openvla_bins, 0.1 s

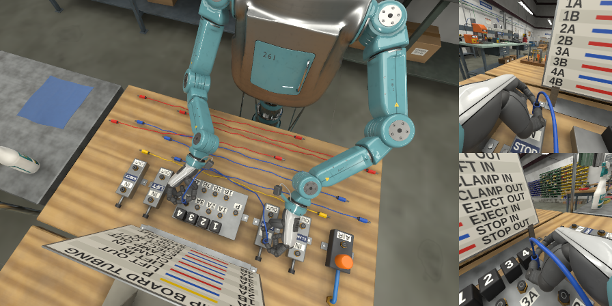R -152 170 735, 14 95 27, -98 16 -8, 3, tips 18 34 107, 19 58 108, 6 46 62. L 107 277 677, -70 51 50, -28 -84 46, 3, tips 17 -34 107, 18 -58 108, 6 -45 62. Base. Camera 806, 0 -42 -91

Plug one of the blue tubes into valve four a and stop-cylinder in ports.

128 129 130 128 128 128 0 128 128 128 128 128 128 128 128 128 128 129 129 128 128 128 0 128 128 128 128 128 128 128 128 128 128 128 128
